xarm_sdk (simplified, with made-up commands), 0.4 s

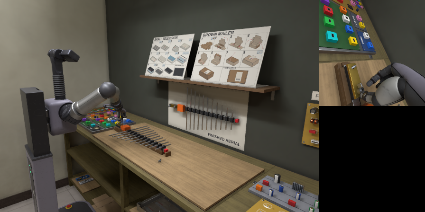R 440 -61 102, -1 0 -100, 86 52 -1, 6, tips 13 26 105, 13 52 105, 6 36 63, -8 34 55. Base. Camera -315 -1461 572, 61 76 -22, 78 -62 0
arm.set_servo_cartesian([440.2, -61.1, 102.4, -179.4, -0.3, 121.2])
arm.set_gripper_position(58)
arm.move_thumb(13.0, 26.3, 104.5)
arm.move_index(12.9, 52.5, 105.2)
arm.move_middle(5.7, 36.5, 62.8)
arm.move_ring(-8.3, 33.9, 55.2)
base.move(0.0, 0.0, 0.0)

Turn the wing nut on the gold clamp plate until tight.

arm.set_servo_cartesian([441.3, -60.9, 102.9, -179.6, -0.2, 164.8])
arm.set_gripper_position(54)
arm.move_thumb(13.2, 27.0, 104.6)
arm.move_index(12.7, 52.0, 104.8)
arm.move_middle(5.7, 36.4, 62.2)
arm.move_ring(-8.3, 33.8, 54.8)
base.move(0.0, -0.2, 0.0)
